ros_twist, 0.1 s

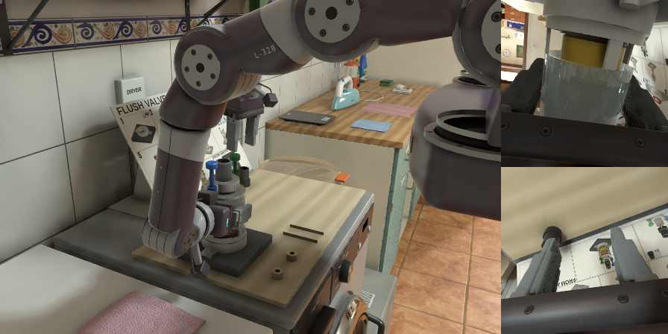R 579 -245 1016, 9 -1 -100, 21 98 1, 58. L 491 -16 956, 13 -96 -25, 99 13 0, 84. Base. Camera 86 666 1339, 43 -83 -35, -89 -46 2

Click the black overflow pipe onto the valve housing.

right_twist: {linear: {x: 0.075, y: -0.175, z: -0.122}, angular: {x: -0.11, y: -0.10, z: -0.12}}
right_gripper: {position: 0.058}
left_twist: {linear: {x: 0.000, y: 0.000, z: 0.000}, angular: {x: 0.00, y: 0.00, z: 0.00}}
left_gripper: {position: 0.075}
cmd_vel: {linear: {x: 0.000, y: 0.000}, angular: {z: 0.00}}
